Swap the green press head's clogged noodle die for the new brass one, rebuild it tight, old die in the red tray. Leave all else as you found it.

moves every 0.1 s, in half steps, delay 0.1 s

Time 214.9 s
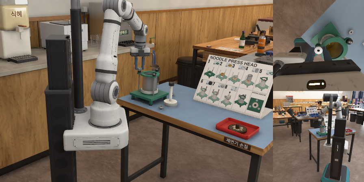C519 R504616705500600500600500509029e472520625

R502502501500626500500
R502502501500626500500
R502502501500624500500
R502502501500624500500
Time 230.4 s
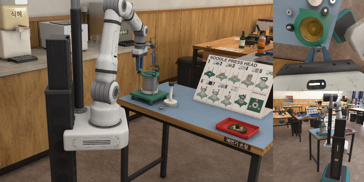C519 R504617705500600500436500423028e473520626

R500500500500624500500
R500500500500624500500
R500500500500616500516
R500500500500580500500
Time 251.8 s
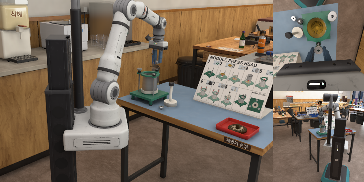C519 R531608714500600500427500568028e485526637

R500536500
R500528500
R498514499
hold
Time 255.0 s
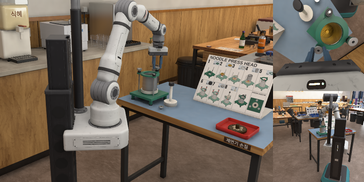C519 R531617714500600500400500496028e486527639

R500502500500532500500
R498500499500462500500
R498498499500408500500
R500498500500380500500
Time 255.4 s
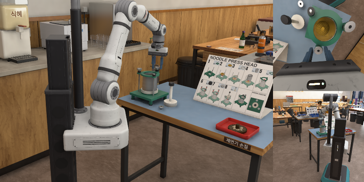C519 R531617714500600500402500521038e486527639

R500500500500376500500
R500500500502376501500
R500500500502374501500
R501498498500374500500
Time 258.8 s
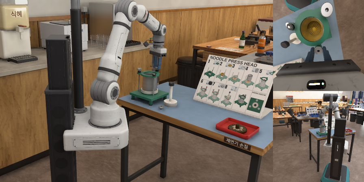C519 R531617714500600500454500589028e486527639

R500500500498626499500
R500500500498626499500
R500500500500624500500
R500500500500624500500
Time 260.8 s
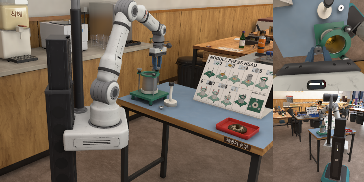C519 R531617714500600500417500444028e486527639

R500500500500624500500
R500500500500618500510
R500500500500582500500
R500500500500532500500
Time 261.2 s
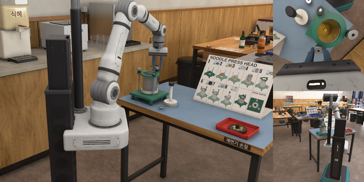C519 R531617714500600500403500524029e486527639

R500500500500464500500
R500500500500408500500
R500500500500380500500
R498500499500374500500
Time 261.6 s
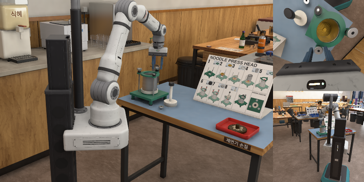C519 R531617714500600500401500490038e486527639

R498498499500374500500
R500498500500376500500
R500500500500376500500
R500500500499376502500
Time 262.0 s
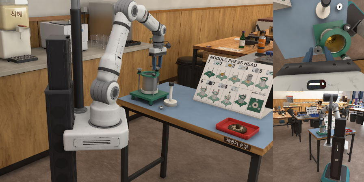C519 R531617714500600500437500422038e486527639

R500500500499374502500
R500500500500374500500
R500500500502376501500
R500498500502376501500
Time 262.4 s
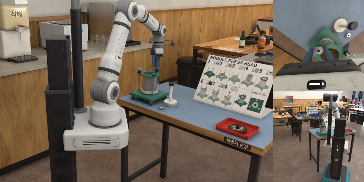C519 R531617714500600500521500402038e486527639

R500500500500376500500
R500500500500374500500
R500500500500374500500
R500500500500376500500
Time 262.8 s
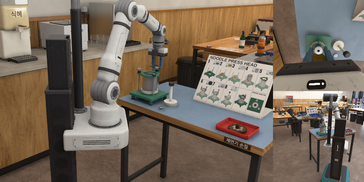C519 R531617714500600500590500456038e486527639

R500500500500376500500
R500498500500376500500
R500500500500376500500
R500500500500374500500
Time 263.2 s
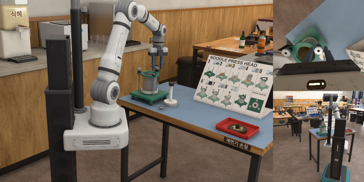C519 R531617714500600500591500542038e486527639

R498500499500374500500
R500500500502376501500
R500500500502376501500
R500500500500376500500
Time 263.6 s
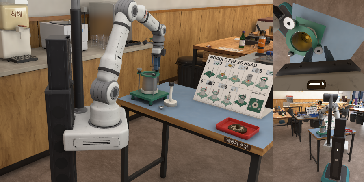C519 R531617714500600500513500599038e486527639

R500498500500374500500
R500498500500382500462
R500500500500420500500
R498500499500460500500
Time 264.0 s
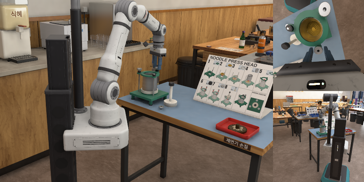C519 R531617714500600500440500580038e486527639

hold
R500500500
R500500500502500501500
hold
hold
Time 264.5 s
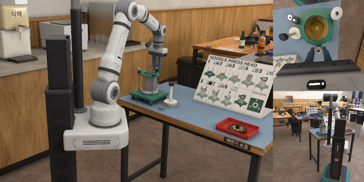C519 R531617714500600500427500568028e486527639

R500500500500550500500
R500500500500600500500
R500500500500624500500
R500500500500624500500
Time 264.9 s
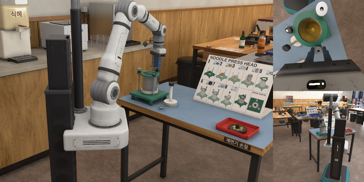C519 R531617714500600500464500593028e486527639

R500500500500624500500
R500500500500624500500
R500500500498624499500
R500500500498626499500
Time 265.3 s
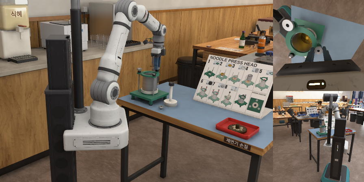C519 R531617714500600500550500587028e486527639

R500500500500626500500
R500500500500626500500
R500500500500624500500
R500500500500624500500
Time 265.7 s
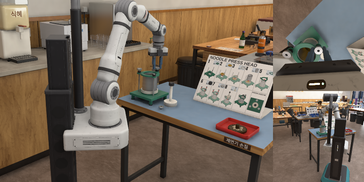C519 R531617714500600500599500515028e486527639

R500500500500624500500
R500500500500626500500
R500500500500626500500
R500500500497626500500
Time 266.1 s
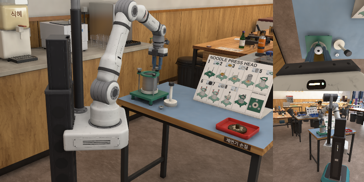C519 R531617714500600500573500432028e486527639

R500500500499624502500
R500500500500624500500
R500500500498624499500
R500500500498626499500
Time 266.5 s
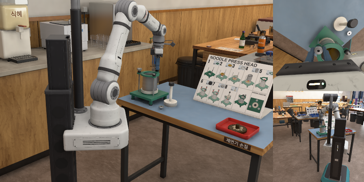C519 R531617714500600500493500400028e486527639

R500500500498626499500
R500500500500626500500
R500500500500624500500
R500500500500624500500
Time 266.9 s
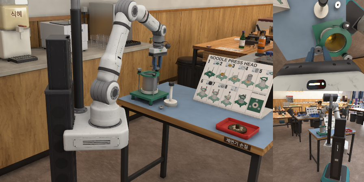C519 R531617714500600500412500453028e486527639

R500500500500624500500
R500500500500618500510
R500500500500582500500
R500500500500532500500
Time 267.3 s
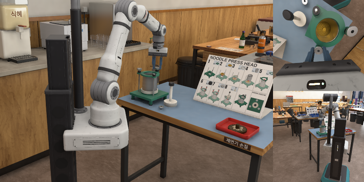C519 R531617714500600500403500524028e486527639

R500500500500464500500
R500500500500408500500
R500500500500382500500
R500500500500376500500
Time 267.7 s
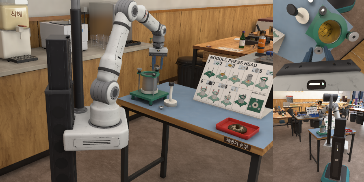C519 R531617714500600500401500490038e486527639

R500500500500376500500
R500500500500376500500
R500500500500376500500
R498498499500384500462
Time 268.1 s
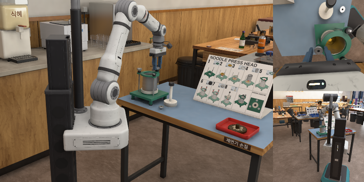C519 R531618714500600500445500416038e486527639

R498498499500420500500
R500500500500468500500
R500500500499536502500
R500500500499592502500
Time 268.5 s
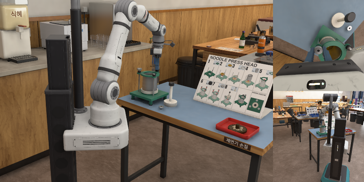C519 R531617714500600500486500401029e486527639

R500500500500620500500
R500500500498624499500
R500500500498624499500
R500500500500624500500
